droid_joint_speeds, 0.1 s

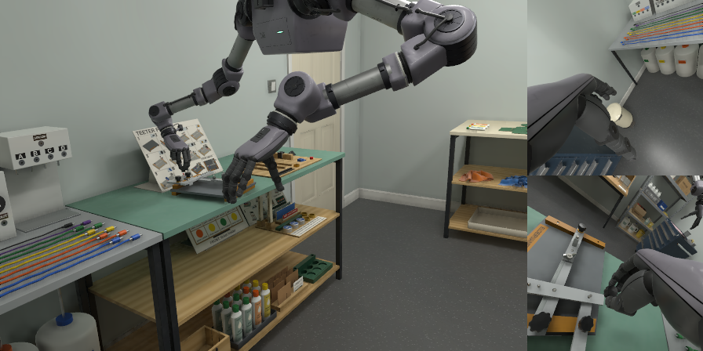R joints 0 46 63 77 -97 -132, 259 -542 129, 1 1 -100, -34 94 0, 17, tips 15 30 124, 22 63 126, 5 61 125, -12 43 56, -28 40 51. L joints -47 61 130 7 -43 56, 320 390 278, 0 0 -100, -100 0 0, 96, tips 15 12 123, 26 -105 124, 5 -106 125, -16 -106 122, -40 -102 103. Torso joints 783. Base. Camera 646 1192 541, -38 -89 -26, -91 41 -4

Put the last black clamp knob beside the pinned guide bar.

[0.13, -0.08, -0.51, -0.09, 0.01, -0.43, 0.98, 0.000, 0.000, 0.000, 0.000, 0.000, 0.000, 0.000, 0.000, 0.000, 0.000, 0.000, 0.000, 0.000, 0.000, 0.000, -0.03, 0.04, 0.00, -0.03, 0.02, 0.06, 0.00, 0.000, 0.000, 0.000, 0.000, 0.000, 0.000, 0.000, 0.000, 0.000, 0.000, 0.000, 0.000, 0.000, 0.000, 0.000, 0.000, 0.000, 0.000, 0.00]
